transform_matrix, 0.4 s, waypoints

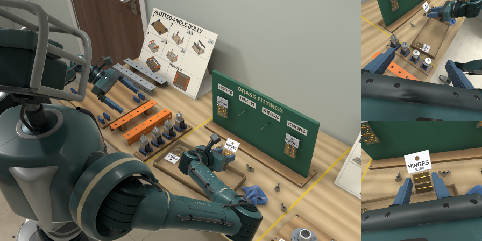R 554 -101 82, 86 1 -51, 5 -100 6, 43. L 438 262 217, 31 -76 -58, -92 -38 0, 110. Base. Camera -187 -682 1058, 52 55 -65, 69 -72 -6
right matrix: 0.510 0.048 0.859 0.554 0.078 -0.997 0.009 -0.101 0.857 0.063 -0.512 0.082; gripper: 0.043
left matrix: 0.218 -0.925 0.311 0.438 -0.534 -0.380 -0.755 0.262 0.817 -0.001 -0.577 0.217; gripper: 0.110
base: 0.000 0.000 0.000

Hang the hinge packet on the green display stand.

right matrix: 0.086 -0.036 0.996 0.602 0.025 -0.999 -0.039 -0.075 0.996 0.028 -0.085 0.096; gripper: 0.033
left matrix: 0.218 -0.925 0.311 0.438 -0.533 -0.380 -0.756 0.262 0.817 -0.001 -0.576 0.217
